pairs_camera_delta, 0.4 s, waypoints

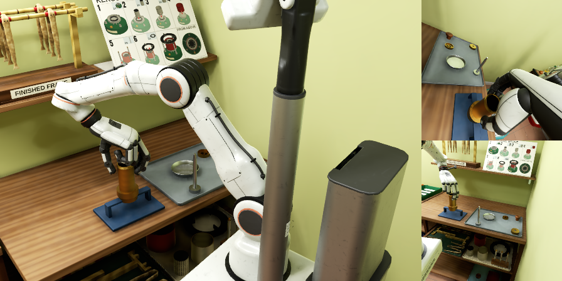R -275 88 1420, 0 89 46, 100 -4 8, 58, tips 21 27 177, 34 106 178, 9 106 178, -14 57 93, -30 56 84. Base. Camera 923, 2 -88 -47

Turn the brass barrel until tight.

position x=+0 y=-2 z=-1 rotation rx=+1.2 ry=-36.4 rz=-19.4 grip=+1 thumb thumb_x=+0 thumb_y=+0 thumb_z=+0 index index_x=+0 index_y=+1 index_z=+0 ring ring_x=+0 ring_y=+0 ring_z=+0 little little_x=+0 little_y=+0 little_z=+0 | base forward=+1 left=+0 turn_left=+0.0
